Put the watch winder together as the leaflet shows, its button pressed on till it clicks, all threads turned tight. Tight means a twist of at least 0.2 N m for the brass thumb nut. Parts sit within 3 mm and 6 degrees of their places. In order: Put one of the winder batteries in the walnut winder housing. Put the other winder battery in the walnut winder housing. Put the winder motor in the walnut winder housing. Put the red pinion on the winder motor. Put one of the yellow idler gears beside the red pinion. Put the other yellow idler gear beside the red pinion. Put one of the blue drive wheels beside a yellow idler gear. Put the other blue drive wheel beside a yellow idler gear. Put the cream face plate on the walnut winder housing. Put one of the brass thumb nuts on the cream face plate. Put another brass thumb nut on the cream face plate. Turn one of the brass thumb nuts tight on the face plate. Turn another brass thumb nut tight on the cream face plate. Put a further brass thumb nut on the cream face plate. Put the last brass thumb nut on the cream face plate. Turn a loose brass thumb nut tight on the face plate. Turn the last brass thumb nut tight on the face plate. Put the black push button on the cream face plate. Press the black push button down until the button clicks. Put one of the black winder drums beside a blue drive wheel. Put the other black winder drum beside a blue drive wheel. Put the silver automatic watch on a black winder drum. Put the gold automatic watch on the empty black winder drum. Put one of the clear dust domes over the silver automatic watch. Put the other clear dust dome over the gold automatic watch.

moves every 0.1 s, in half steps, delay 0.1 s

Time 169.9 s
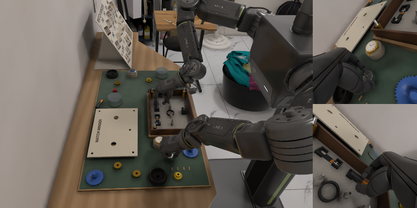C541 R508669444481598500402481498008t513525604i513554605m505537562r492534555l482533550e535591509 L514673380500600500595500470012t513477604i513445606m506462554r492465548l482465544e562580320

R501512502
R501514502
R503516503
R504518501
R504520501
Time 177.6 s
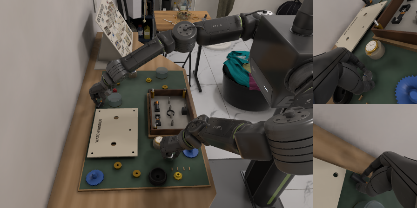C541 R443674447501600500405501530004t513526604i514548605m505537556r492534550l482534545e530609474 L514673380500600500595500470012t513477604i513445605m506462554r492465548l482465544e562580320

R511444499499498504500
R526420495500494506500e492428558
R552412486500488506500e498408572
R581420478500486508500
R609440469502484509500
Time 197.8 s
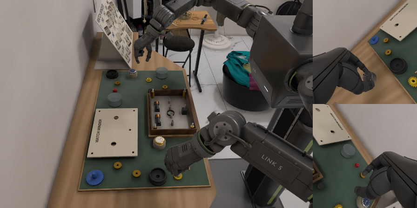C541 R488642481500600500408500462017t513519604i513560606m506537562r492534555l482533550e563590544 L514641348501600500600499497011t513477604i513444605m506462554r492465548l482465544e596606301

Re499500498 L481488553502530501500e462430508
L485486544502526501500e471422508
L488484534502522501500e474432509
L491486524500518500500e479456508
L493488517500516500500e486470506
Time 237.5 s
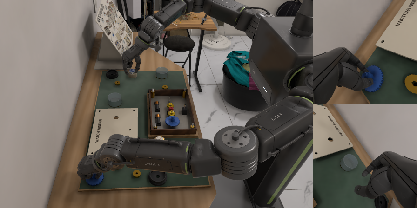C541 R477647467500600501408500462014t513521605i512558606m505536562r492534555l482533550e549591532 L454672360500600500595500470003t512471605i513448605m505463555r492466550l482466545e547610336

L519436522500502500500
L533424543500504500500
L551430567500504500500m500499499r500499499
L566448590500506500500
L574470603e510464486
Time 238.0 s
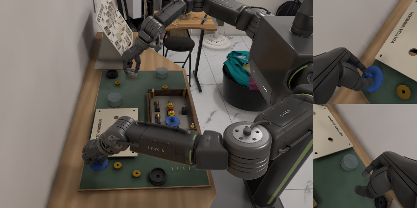C541 R477647467500600501408500462014t513521605i512558606m505536562r492534555l482533550e549591532 L459660367499600500595501468003t512471605i513448605m505463554r492465549l482466544e549602332

L579484610501506498500e503470497
L582494613501506498500e496478505
L582498613501506498500e493486510
L582500613500506500500e489490516
L582500613500506500500e483496524
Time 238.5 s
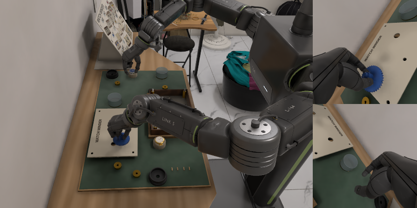C541 R477647467500600501408500462014t513521605i512558606m505536562r492534555l482533550e549591532 L477657392499600499593500464004t512471605i513448605m505462554r492465548l482466544e550596331

L582500613500506500500e478496531
L582498613502506499500e474498538
L580498613502506499500e473500544
L580498613501506498500e467502555
L580500613500508500500e465504563
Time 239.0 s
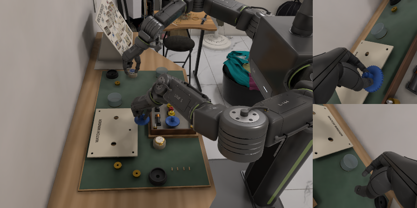C541 R477647467500600501408500462014t513521605i512558606m505536562r492534555l482533550e549592532 L493657416500600500592500460004t512471605i513448605m505462554r492465548l482466544e545595339

L580498613e465500571
L580502611500506500500
L581502609500506500500
L578504606500506500500
L572508598502506499500
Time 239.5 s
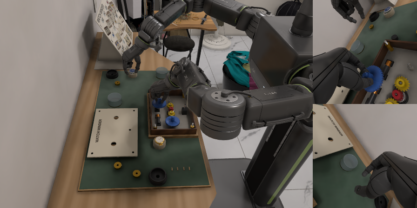C541 R477647468500600501408500462014t513521605i512558606m505536562r492534555l482533550e549591532 L510658439499600499590500456004t512471605i513448605m505462554r492465548l482466544e538596355

L558516579
L542520556502504499500e489516553
L525516530
L513508512500502500500
hold
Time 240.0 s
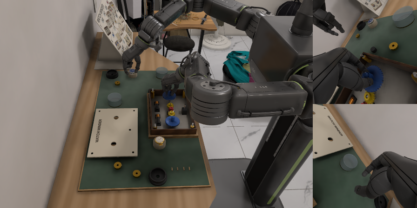C541 R477647468500600500408500462014t513521605i512558606m505536562r492534555l482533550e549591532 L518661451500600500589500454004t512471605i513448605m505462554r492465548l482466544e535599366

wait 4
L501500496
L499500496
hold
Lt502492498
hold
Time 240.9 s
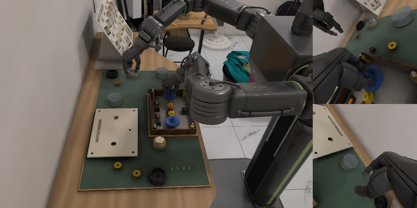C541 R477647468500600500408500462014t513521605i512558606m505536562r492534555l482533550e549591532 L518661451500600500589500454004t512471605i513448605m505462554r492465548l482466544e535599366

hold
hold
L504500499
L504504499
L504506499
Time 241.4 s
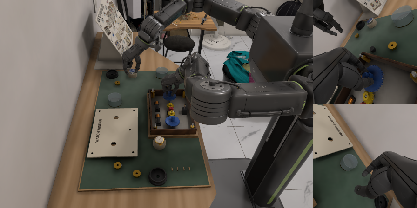C541 R477647468500600500408500462014t513521605i512558606m505536562r492534555l482533550e549591532 L518662451500600500589500454004t513471605i513448605m505462554r492465548l482466544e535599366

L502508499
L502510499
L502510499
L502510499
L502510499
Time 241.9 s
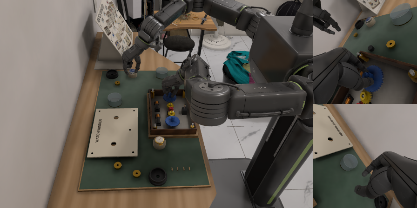C541 R477647468500600500408500462014t513521605i512558606m505536562r492534555l482533550e549591532 L518664451500600500589500454004t513471605i513448605m505462554r492465548l482466544e535601366

L502510499
L501510498
L501510498
L502510499
L502506499
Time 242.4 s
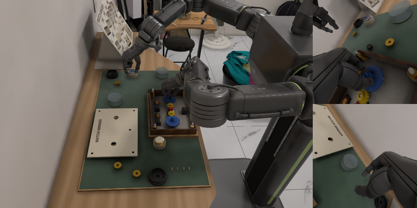C541 R477647468500600500408500462014t513521605i512558606m505536562r492534555l482533550e549591532 L518666451500600500589500454004t513471605i513448605m505462554r492465548l482466544e535602366

hold
hold
Rt500495500i500505500 Lt500496499i500504499
Rt500490500i500510500 L502498499t500501500i500501500
Rt500486500i500514500 Li500499500
L502494499t500502500i500498500
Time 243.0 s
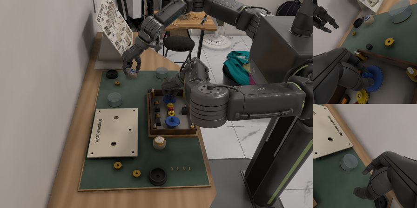C541 R477647468500600500408500462027t513512605i512567606m505536562r492534555l482533550e549591532 L518666451500600500589500454006t513473605i513447606m505462554r492465548l482466544e535602366

L503478497t500502500i500498500
R501498496 L498462493t500503500i500497500
R492502483498504499500 L482454470502494501500t500509500i500492500m500500502r500500502l500501502e505466468
R481506465496510499500 L463458441504488501500t500513500i500487500m500499503r500500503l500501503
R463512439494518498500 L444470411504482499500t500517500i500483500m500501506r500501503
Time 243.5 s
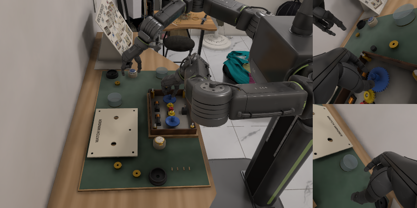C541 R476648466500600499407500464036t513506605i512573606m505536562r492534555l482533550e547591530 L515660447500600501590500456018t513481605i513439606m505462556r492465550l482466545e536598362

R449518419492524498500 L433482393504480499500t500518500i500482500m500501506r500500502
R438526403488528499500 L428490383506478500500t500518499i500482499r500500502l500500501
R436536398488530499500 L424496380506478500500t500515499i500487499l500500501e533500414
R440550406487532501500 L424498380506478500500m500500501r500500502l500500501e537498421
R449560419487530501500e460542395 L426498383504478499500i500498500l500500501e535500431
